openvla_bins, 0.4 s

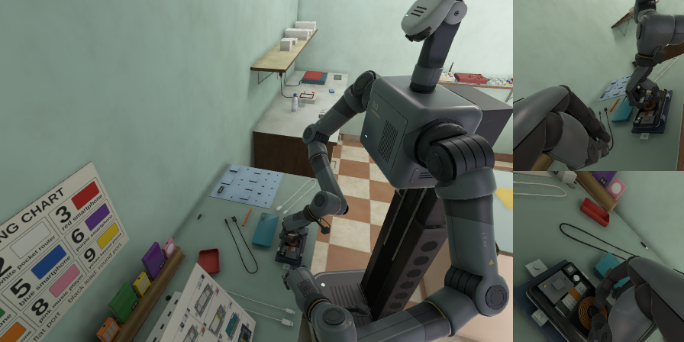R 137 265 1034, 2 78 62, -99 -5 9, 1, tips 17 33 108, 25 57 109, 6 45 63, -14 43 56. L 119 317 749, -7 47 88, 40 82 -40, 0, tips 16 -41 123, 24 -52 125, 6 -51 124, -13 -52 121. Base. Camera 1687, -3 -80 -60

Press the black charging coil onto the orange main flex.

128 129 129 117 142 131 1 128 128 128 128 128 128 128 128 128 128 128 128 128 128 128 128 128 128 0 128 128 128 128 128 128 128 128 128 128 128 128 128 128 128
